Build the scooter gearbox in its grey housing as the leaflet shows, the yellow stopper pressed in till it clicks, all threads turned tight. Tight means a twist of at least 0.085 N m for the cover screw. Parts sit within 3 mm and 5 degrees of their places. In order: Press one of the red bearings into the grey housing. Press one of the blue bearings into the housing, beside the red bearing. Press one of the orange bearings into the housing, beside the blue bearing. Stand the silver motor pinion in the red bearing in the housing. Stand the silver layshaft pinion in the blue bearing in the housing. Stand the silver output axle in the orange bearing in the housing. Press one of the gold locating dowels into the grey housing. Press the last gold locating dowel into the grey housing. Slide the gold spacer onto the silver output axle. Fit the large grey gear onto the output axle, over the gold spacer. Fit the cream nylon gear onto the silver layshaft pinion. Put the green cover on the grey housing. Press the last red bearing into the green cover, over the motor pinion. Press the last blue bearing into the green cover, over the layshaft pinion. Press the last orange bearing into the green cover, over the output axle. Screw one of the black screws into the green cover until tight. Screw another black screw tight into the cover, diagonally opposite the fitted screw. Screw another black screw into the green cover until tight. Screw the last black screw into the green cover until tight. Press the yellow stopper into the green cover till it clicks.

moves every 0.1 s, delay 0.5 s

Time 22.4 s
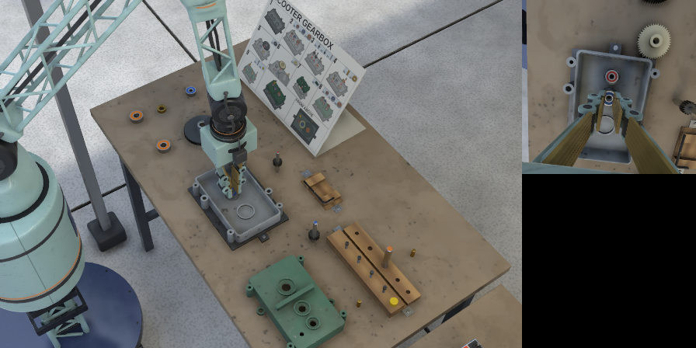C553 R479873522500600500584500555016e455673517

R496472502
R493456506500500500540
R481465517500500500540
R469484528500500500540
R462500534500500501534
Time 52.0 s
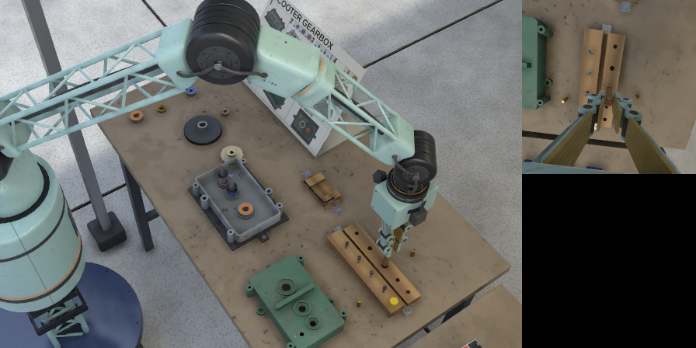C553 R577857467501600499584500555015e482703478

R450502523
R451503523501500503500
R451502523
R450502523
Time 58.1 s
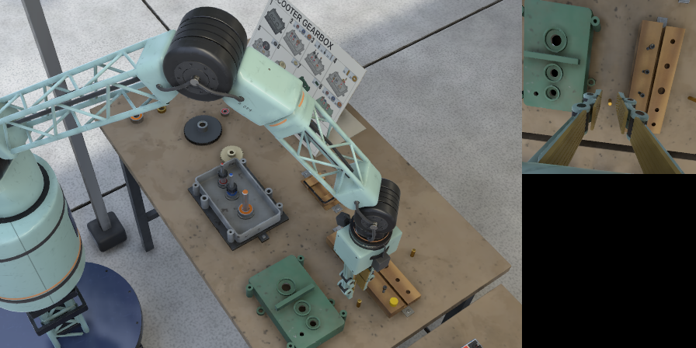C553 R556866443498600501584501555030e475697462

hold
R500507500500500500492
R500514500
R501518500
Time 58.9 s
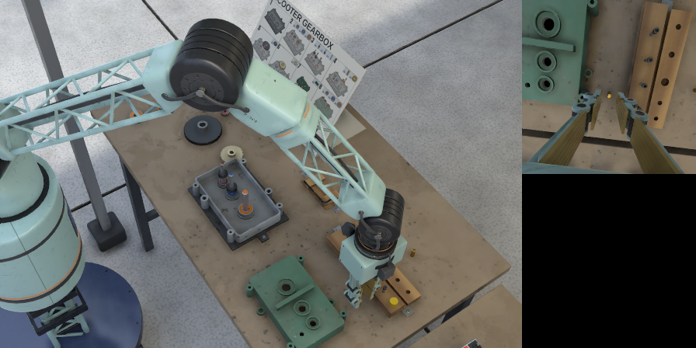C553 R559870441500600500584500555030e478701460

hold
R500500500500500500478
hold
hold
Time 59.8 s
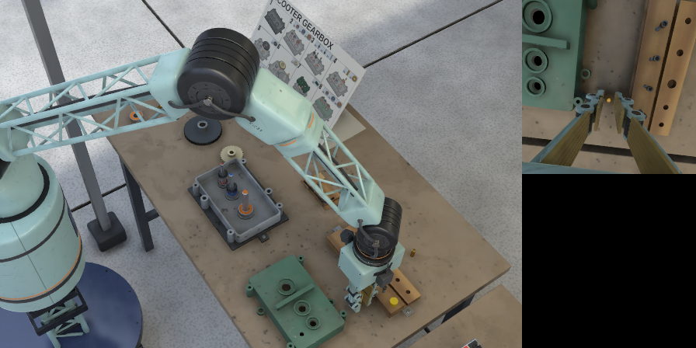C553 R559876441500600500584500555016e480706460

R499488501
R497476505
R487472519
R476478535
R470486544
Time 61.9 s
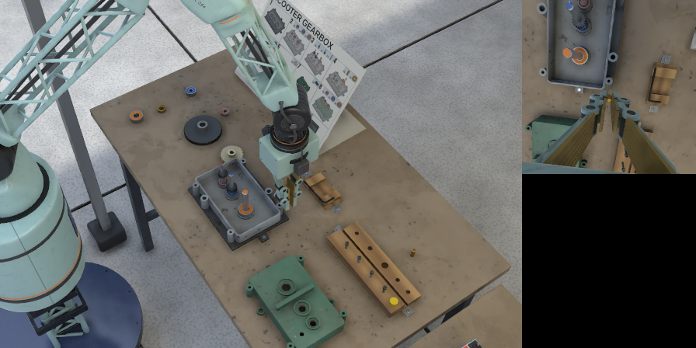C553 R516859503502600499584499555008e457672500

R500502502
hold
hold
R500506500
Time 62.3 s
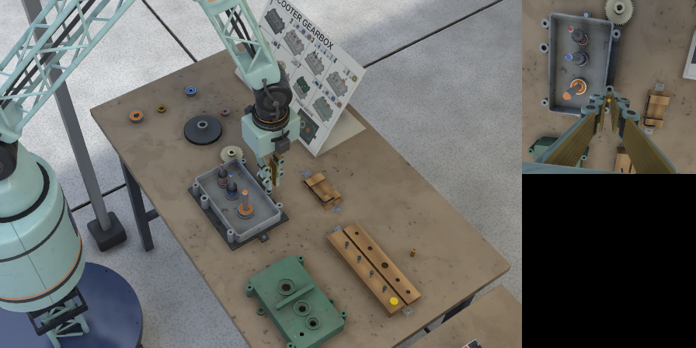C553 R504859519501600499584500555008e452669511

R500511500
R500513500
R500511500
R500510500
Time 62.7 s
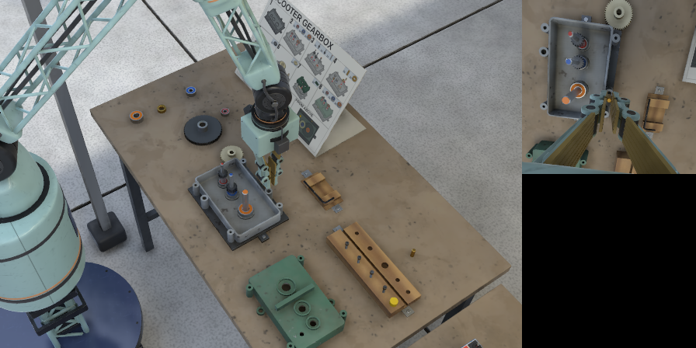C553 R504859520500600500584500555008e452669511

R500509500
R500508500
R500509500
R500509500
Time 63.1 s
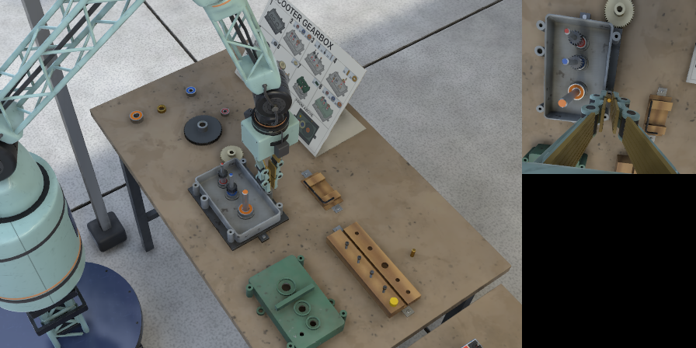C553 R504864520500600500584500555008e455671511

R499507500500500500512
hold
hold
hold
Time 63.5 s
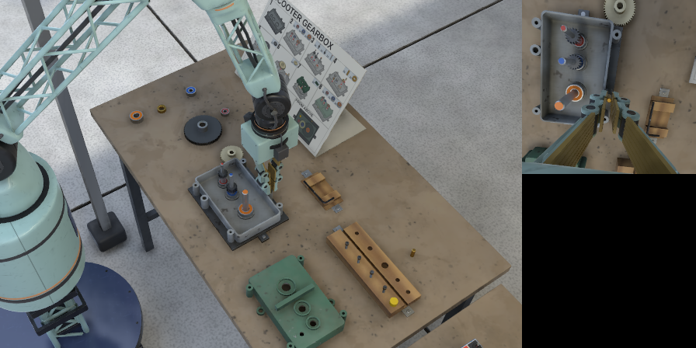C553 R504866520500600500584499555008e457673512

hold
hold
R500498500
R501491500
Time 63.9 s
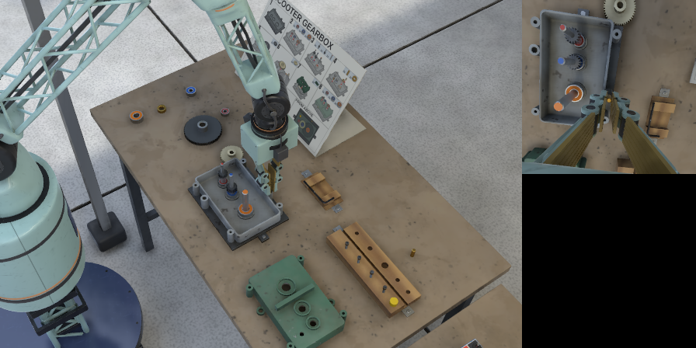C553 R504867520501600500584499555008e457674512

R501482500
R500480500
R500485500
R500492500
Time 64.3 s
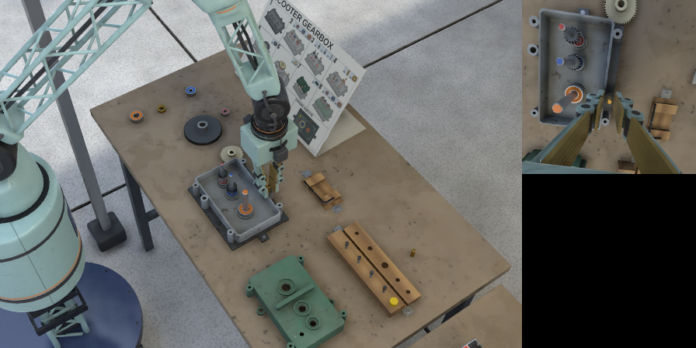C553 R503868520500600500584500555021e458675512

hold
hold
R500500500500500500479
hold
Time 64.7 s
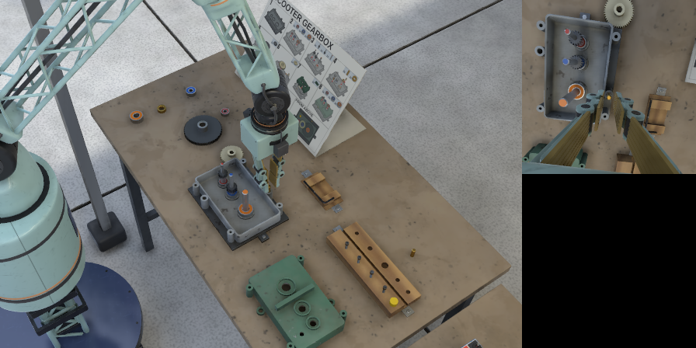C553 R504862520501600500584499555021e454671511

hold
hold
hold
hold
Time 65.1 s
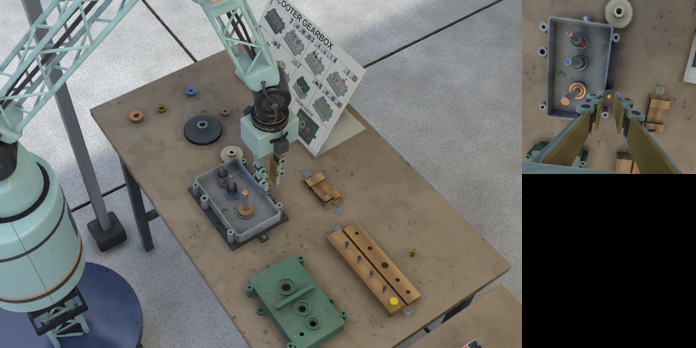C553 R504860520501600500584499555021e453670511

R500501500
R500505500
R500510500
R500514500
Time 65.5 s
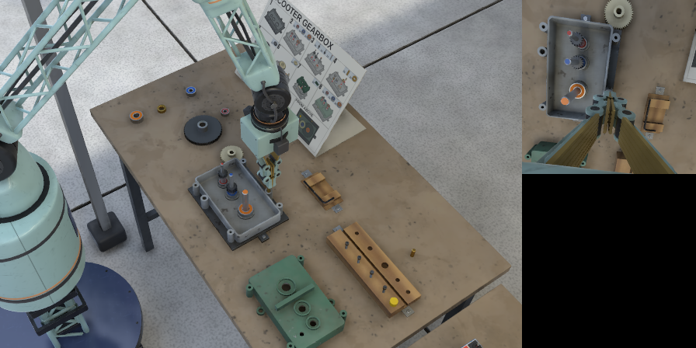C553 R504860520501600500584499555000e453670511

R499514500
R499514500
R499517500
R499516500
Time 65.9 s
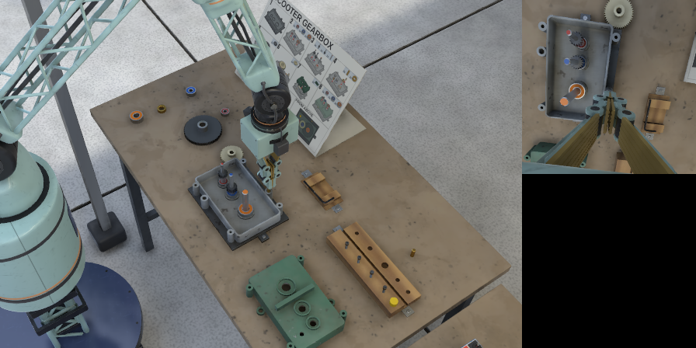C553 R504862520501600500584499555000e453670511

hold
hold
R499503500
R499490500499500501524
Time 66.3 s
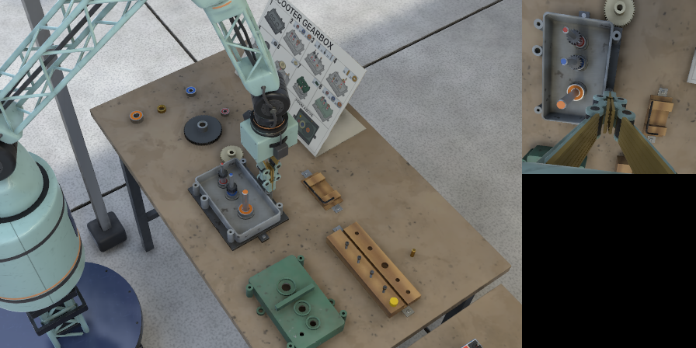C553 R504865520501600500584499555000e456672512

R502470498
R509454496
R522458489
R536472484
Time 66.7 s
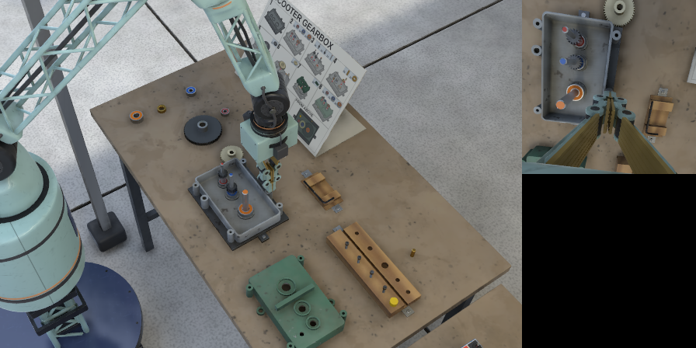C553 R504865520501600500584499555000e456673512

R545490479
R548504477
R550512477
R549513477500500499500
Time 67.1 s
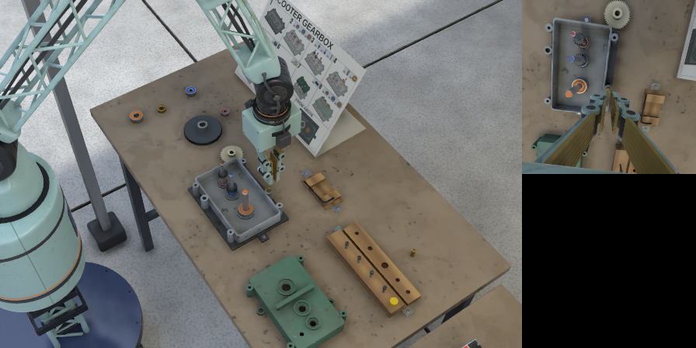C553 R505854519501600500584499555008e449666510

R549512477
R549513477
R549514477
R549513477
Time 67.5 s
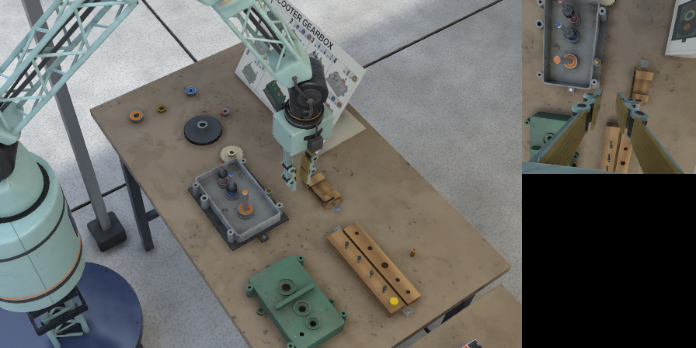C553 R525848510499600500584501555030e453668504

R549513477
R549513476
R549513477
R549513477
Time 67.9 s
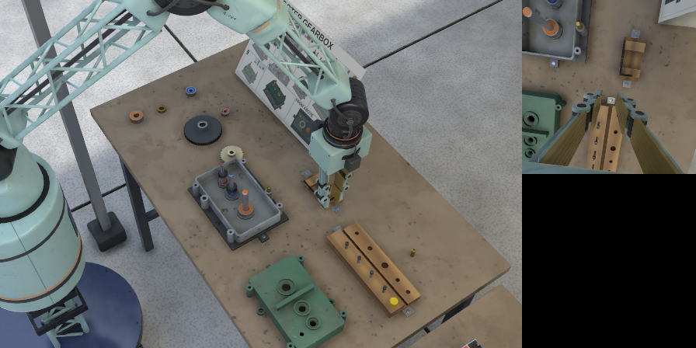C553 R545854501498600501584501555030e466681498

R549514477
R548514477
R544514479
R538513482
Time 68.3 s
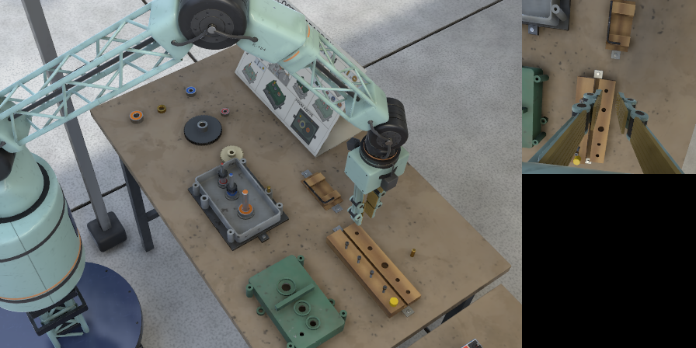C553 R563858492498600501584502555030e477695492

R526511488
R516509493
R507505497
hold
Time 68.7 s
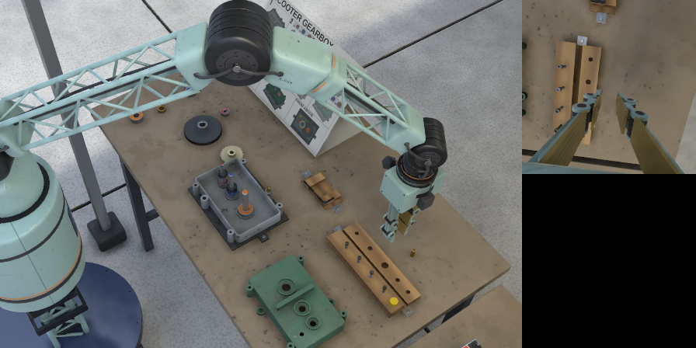C553 R584863483498600500583502555030e488713487

hold
hold
R502507498
R503513497
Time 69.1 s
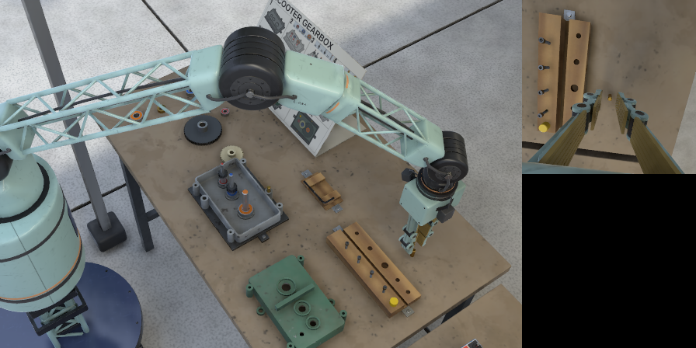C553 R596868477499600500583501555030e494725483

R503517498
R501515499
R500511500
R500507500
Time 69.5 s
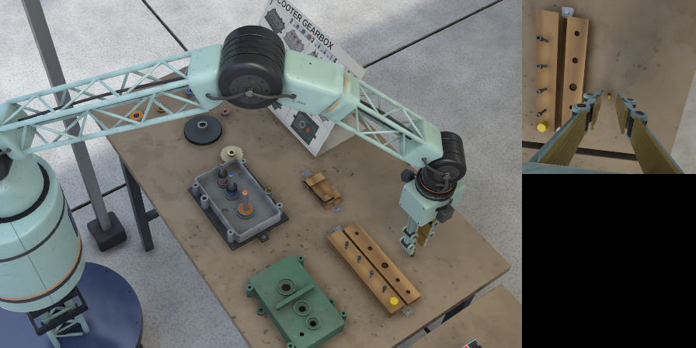C553 R596869477500600500584500555030e494725483

R500502500
hold
R500500500500500500470
hold
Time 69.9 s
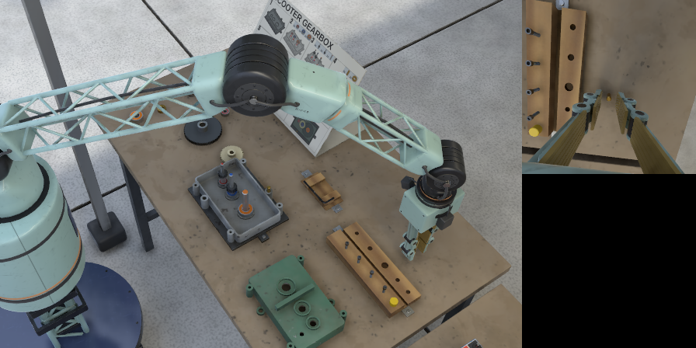C553 R597874476500600500584500555030e496729483

hold
hold
hold
hold
hold
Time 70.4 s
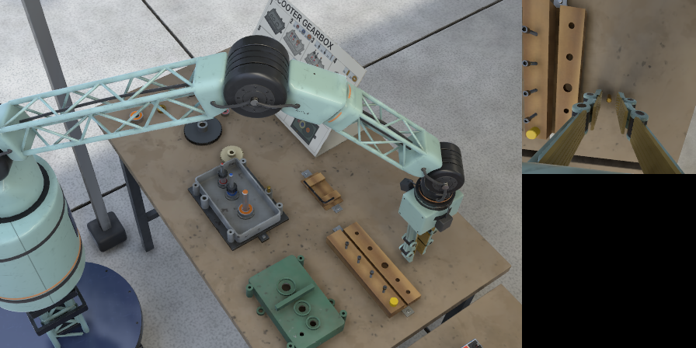C553 R597876476500600500584500555030e496730483

hold
R499488500
R496475501
R484463504
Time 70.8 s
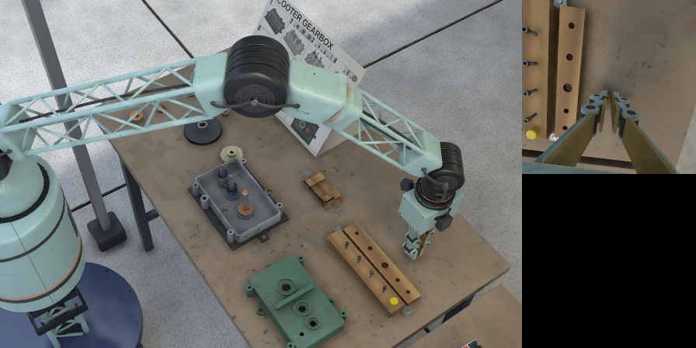C553 R597876476500600500584500555008e496730483

R471463508
R458469512
R451480514
R448490515
R446492516
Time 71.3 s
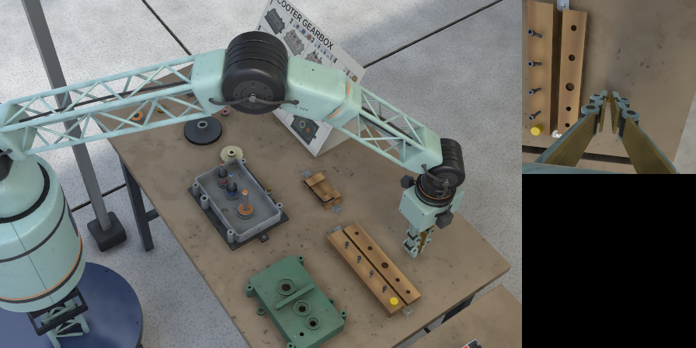C553 R596871477501600500584500555008e495726483

R446492516
R446493515
R446493515
R446494515
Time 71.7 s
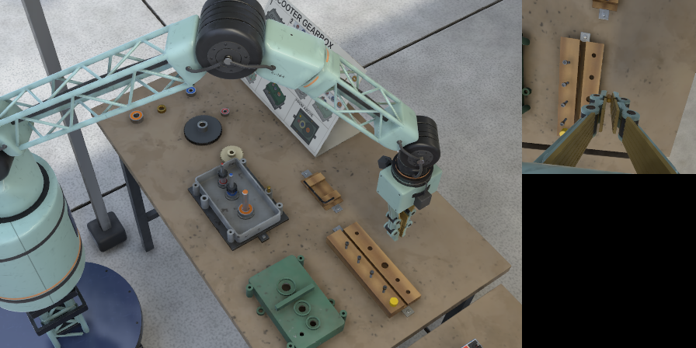C553 R580859481503600500584498555008e483704486

R446493516
R446493515
R446493515
R446493515
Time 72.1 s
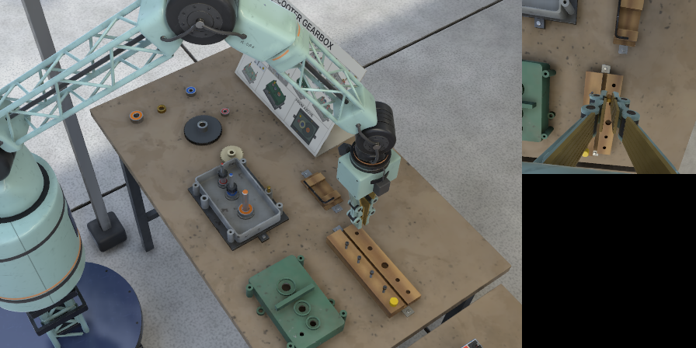C553 R558855487503600500584498555008e472688490

R447494516
R446494515
R446493515
R446493516
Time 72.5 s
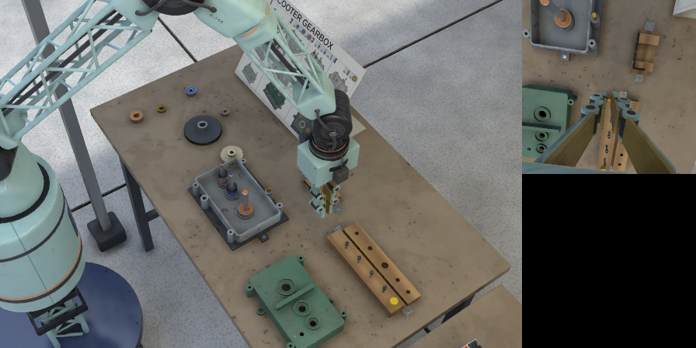C553 R534853494502600500584498555008e460675493

R446493516
R447494515
R447493515
R447495515
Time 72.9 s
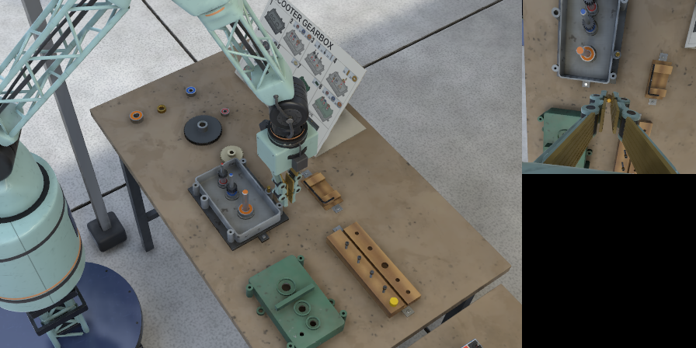C553 R512850500502600500584498555008e448664497

R447502515
R451512514
R464525511
R478533506
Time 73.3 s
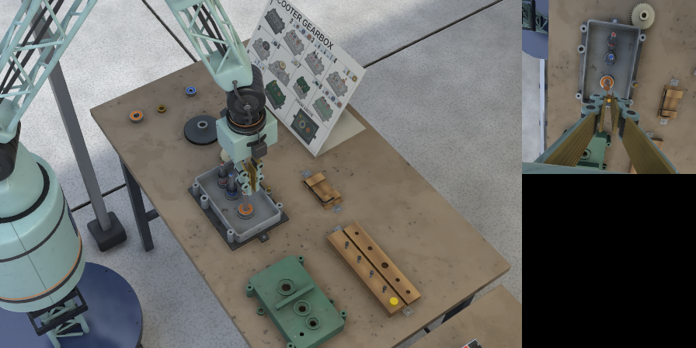C553 R491847506502600500584498555008e436656502

R491530502
R497519500
R500508500
R501503500500500499500
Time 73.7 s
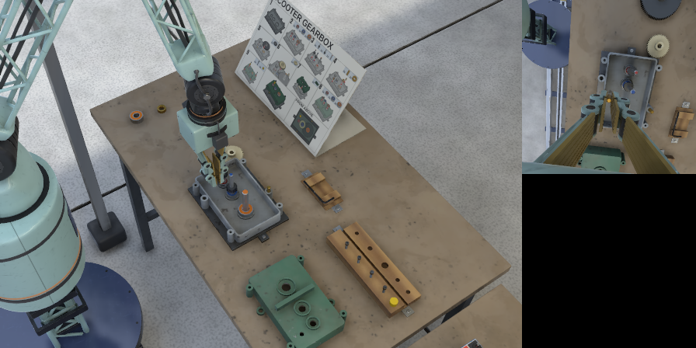C553 R467847513502600499584498555008e428651507

hold
hold
R500506501
R500511500
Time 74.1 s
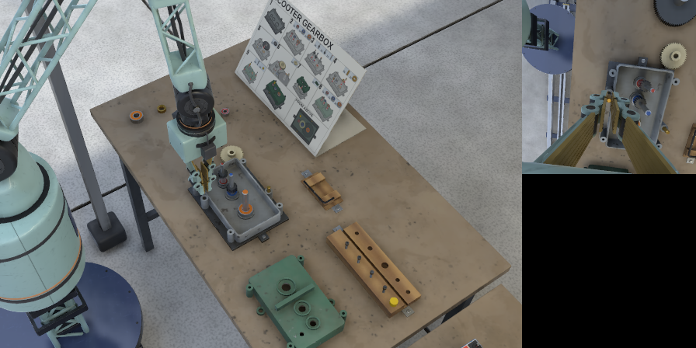C553 R460858514500600500584500555008e439658510

R501513500
R499511500
R500510500
R500509500
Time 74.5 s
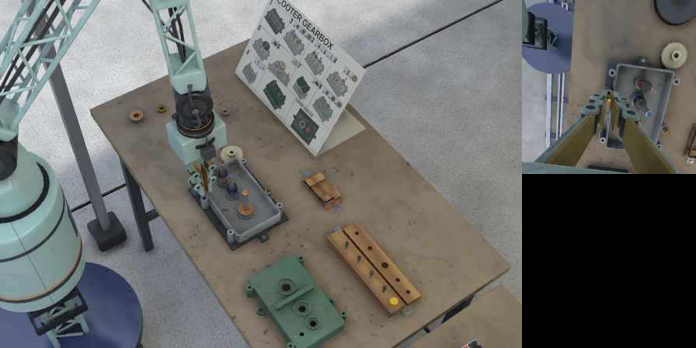C553 R461859514501600500584499555008e439659510

R499509500
R500510501
hold
R500506500500500500511
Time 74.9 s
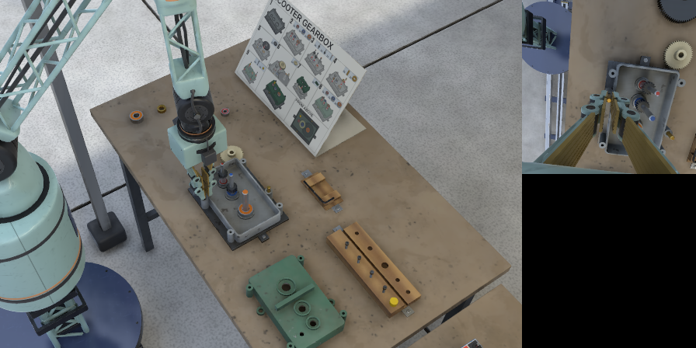C553 R460864514500600500584500555008e445663511

hold
hold
hold
hold
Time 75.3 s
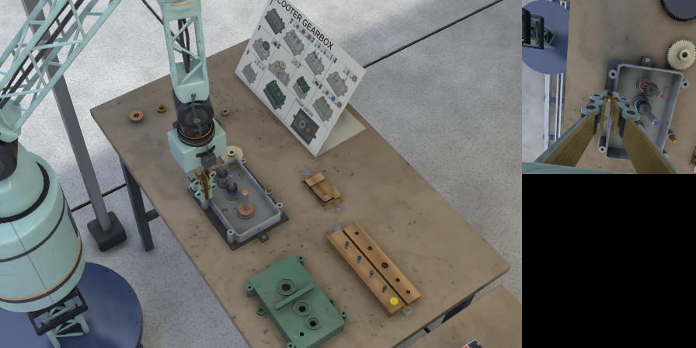C553 R460867514501600500584499555008e448665512

hold
R500499500
R500490500
R500482500
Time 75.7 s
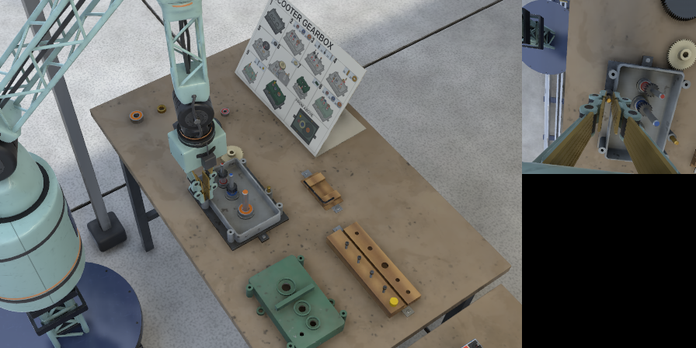C553 R460867514501600500584499555013e449666512

R501480500
R500485500
R501492500
hold
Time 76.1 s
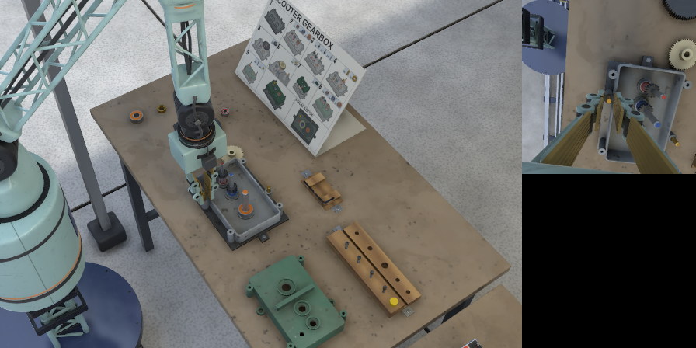C553 R460868514501600500584499555020e449666512

hold
R500500500500500500480
hold
hold
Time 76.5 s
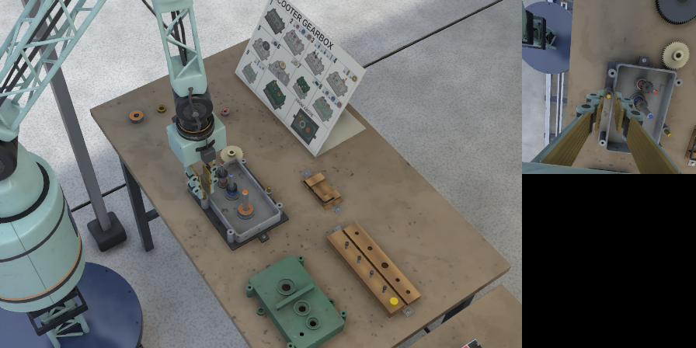C553 R461862514501600500584499555020e441660511

hold
hold
hold
R500501500
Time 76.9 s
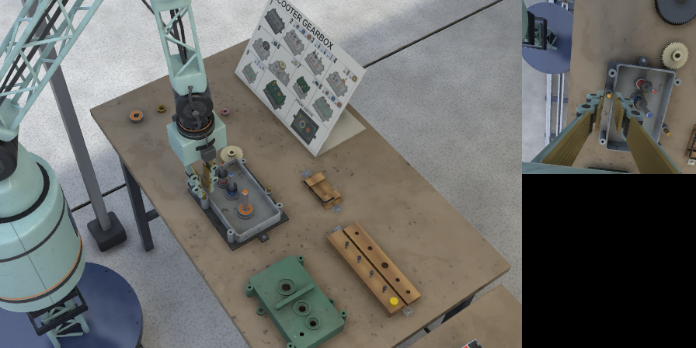C553 R460860514501600500583499555020e441660510

R500506500
R500510500
R500513500
R499514500
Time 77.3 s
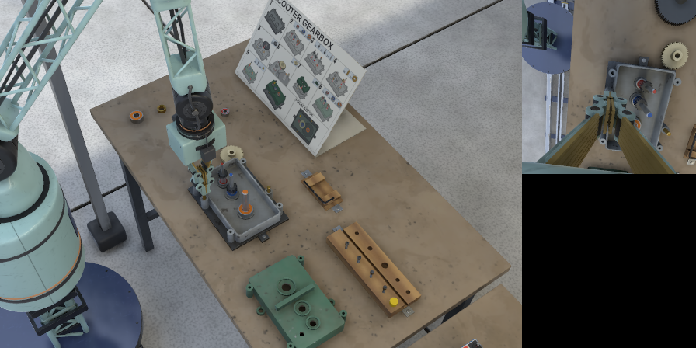C553 R460860514501600500583499555000e440659510

R499513500
R499516500
R499515500
hold
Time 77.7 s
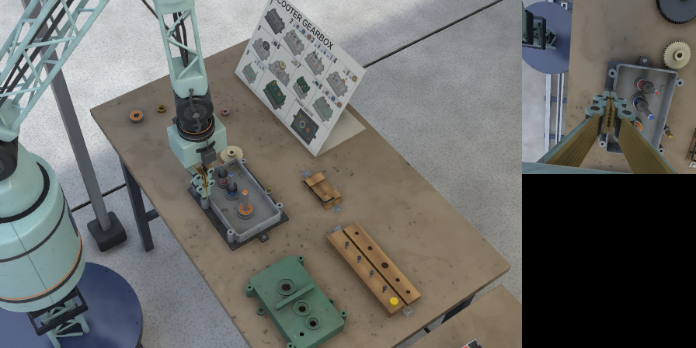C553 R461863514501600500583499555000e443661511

hold
R499504501
R499491501500500501540
R498471503500500500540
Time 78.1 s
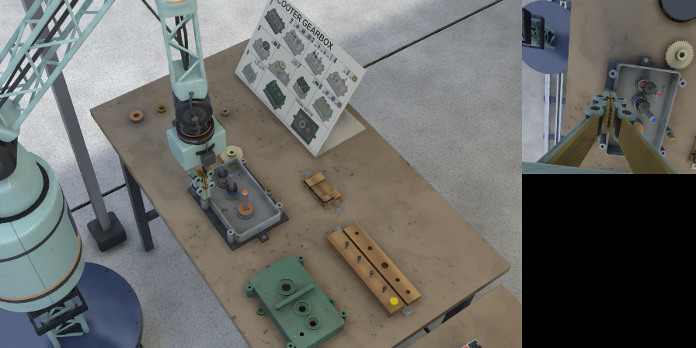C553 R460865514501600500584499555000e446663511

R496455508500500500540
R490459521500500500540
R487473535500500501539
R483491544
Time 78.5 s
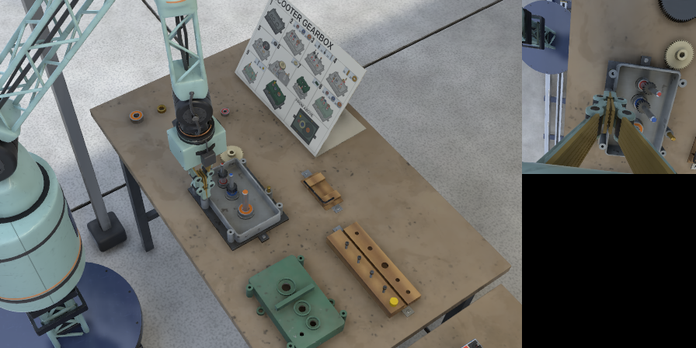C553 R460864514501600500584499555000e445663511

R481505548
R480514549
R479515549
R479515548
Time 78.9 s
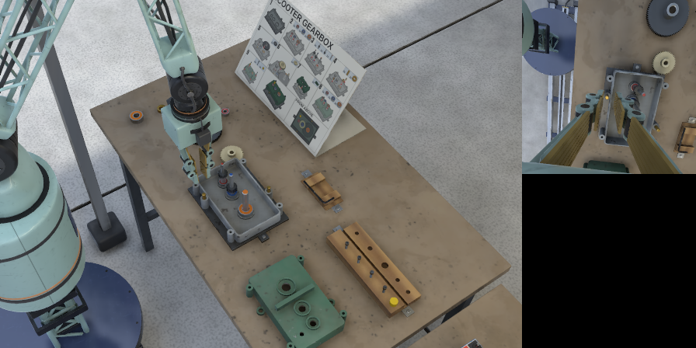C553 R458849520501600500584499555029e428652512

R480516548
R480515549
R479515549
R479515548
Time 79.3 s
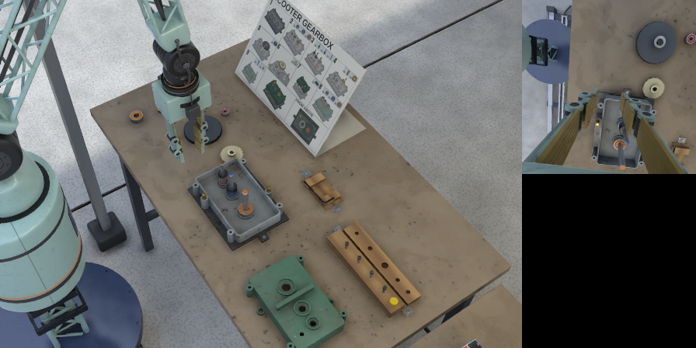C553 R450851540501600498584500555047e423652527

R479515547
R480514549
R479515549
R479515549
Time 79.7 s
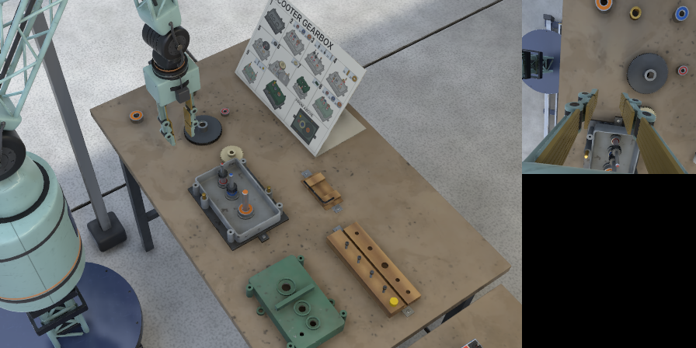C553 R441858560501600499583500556047e422657545

R479515548
R481515543502500500500
R484514536
R489512525
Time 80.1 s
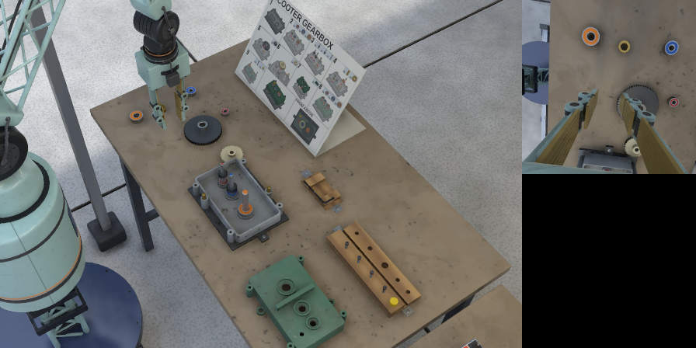C553 R434863578501600499583500556047e418663563

R492509514
R496505506
hold
hold
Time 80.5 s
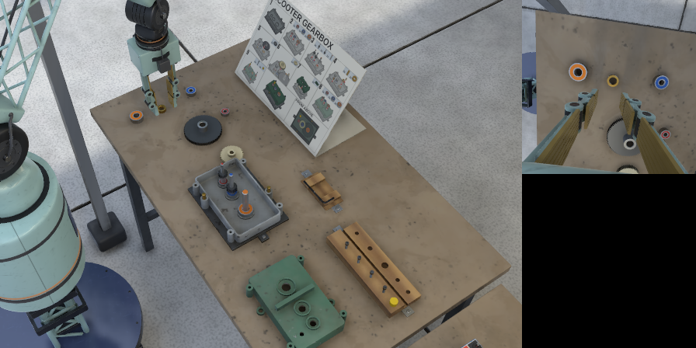C553 R425870599501600498583500555047e411669579

hold
R500506500
R499511500
R499514500
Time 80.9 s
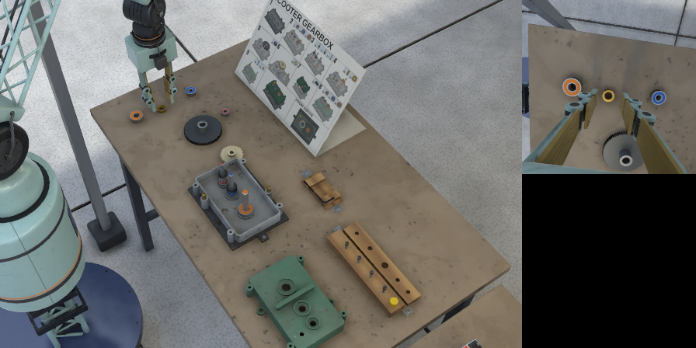C553 R423873604501600499583500555047e409673586

R500512500
R501508500500500500500
R500504500
hold
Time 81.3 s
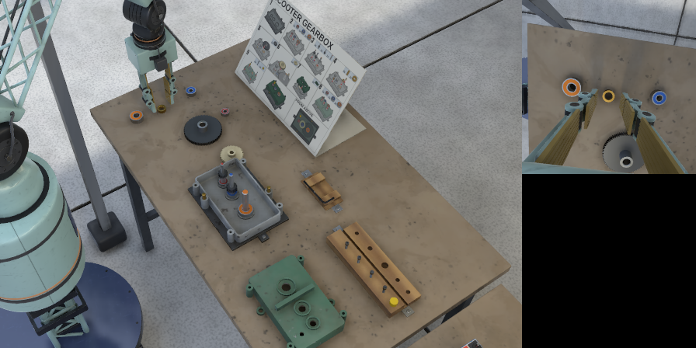C553 R423875604501600500583499555047e410674586

hold
hold
R500501500500500500460
R500501500500500500460
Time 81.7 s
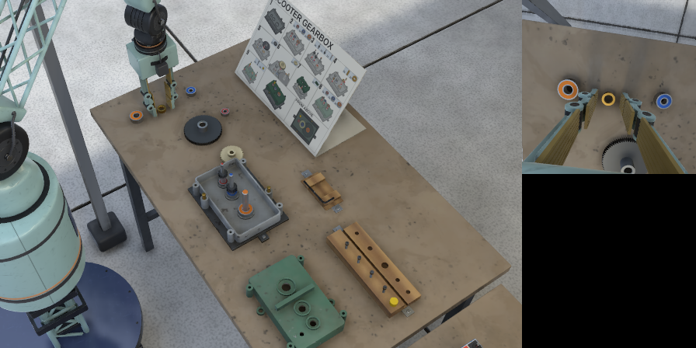C553 R423879604500600500583500555047e412678589

R500500500500500500460
R500499500500500500460
R500500500500500500472
hold
hold
